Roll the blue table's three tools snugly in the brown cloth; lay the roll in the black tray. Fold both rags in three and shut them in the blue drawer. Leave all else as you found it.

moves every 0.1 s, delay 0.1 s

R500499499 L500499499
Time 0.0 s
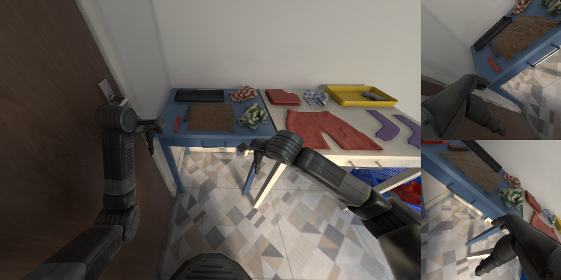C546 R545619335500600500503500600096t515488623i521606624m504606625r487607622l472604602e609595270 L445606349500600500497500400096t515512623i521394624m504394625r487393622l472396602e433617277 E502536

B502495500
B508483500
B516469500
B521459500
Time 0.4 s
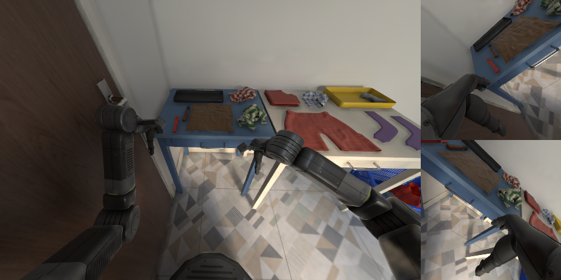C546 R546619336501600500503500600096t515488623i521606624m504606625r487607622l472604602e609595270 L446606350501600500497500400096t515512623i521394624m504394625r487393622l472396602e434617277 E502536

B522457499
B518464499
B511479500
hold
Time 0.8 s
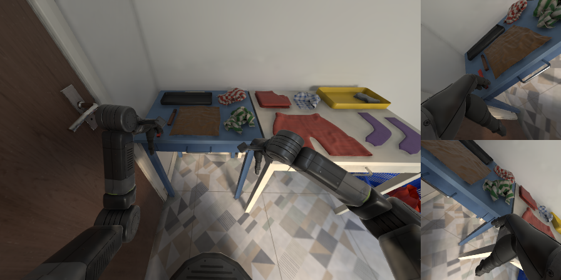C546 R545620335499600499503501600096t515488623i521606624m504606625r487607622l472604602e606595269 L444606349499600499497499400096t515512623i521394624m504394625r487393622l472396602e430617275 E502536

hold
hold
hold
hold
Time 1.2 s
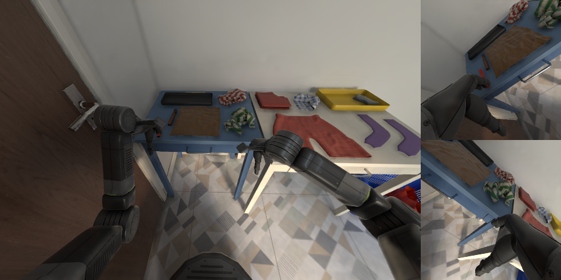C546 R546619335500600500503500600096t515488623i521606624m504606625r487607622l472604602e610595271 L445606349500600500497500400096t515512623i521394624m504394625r487393622l472396602e434617277 E502536

hold
hold
hold
hold
